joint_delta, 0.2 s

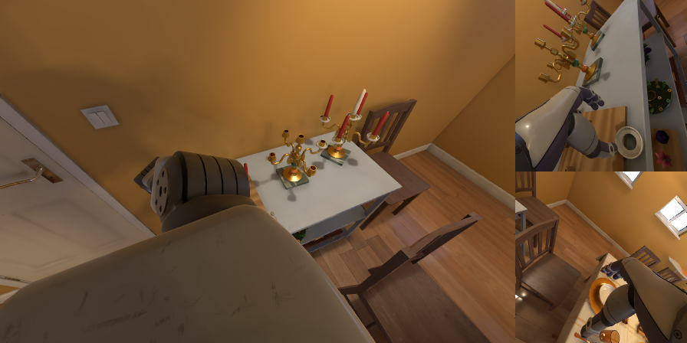R joints 56 77 -29 120 -105 86 -146, 487 -364 1315, 1 1 -100, 100 3 1, 96, tips 15 -12 123, 21 106 124, 4 106 125, -13 107 122, -28 104 102. L joints -33 49 -36 121 -37 -79 93, 233 345 868, 0 29 -96, -87 -48 -15, 72, tips 15 -3 124, 24 -90 125, 7 -90 125, -10 -40 66, -21 -39 59. Torso joints 894. Base. Head 66 50. Camera 81 71 1601, 26 59 -77, 92 -40 0

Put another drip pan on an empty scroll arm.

R501499500499499501500500 L485470474472447504518501t500500500i500500500m500500500r500500500l500500500 B500500500 E500500
